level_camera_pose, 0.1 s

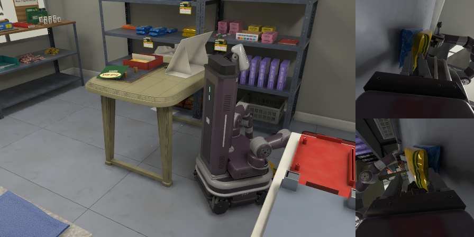R 723 1285 1691, -25 27 93, 8 96 -25, 68. L 669 1312 1889, 25 29 -92, 7 -96 -28, 14. Base. Camera 1370, 0 45 90, 100 -1 0
R681821673475527593508596475068 L667828722525529408507404472014 B500500500

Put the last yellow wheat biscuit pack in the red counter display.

R679821677475527593508596475065
